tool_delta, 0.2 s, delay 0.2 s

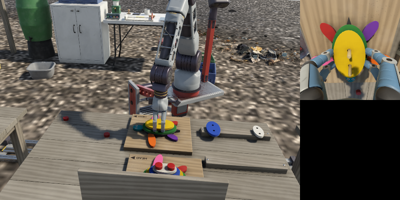R 56 686 993, 0 100 1, -10 1 -100, 74, tips 18 -47 147, 18 44 147, -18 44 147, -18 -46 147. Camera 752, 1 49 87, 100 -2 0

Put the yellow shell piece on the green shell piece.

R500500503500500500504t500497500i500502500m500502500r500497500
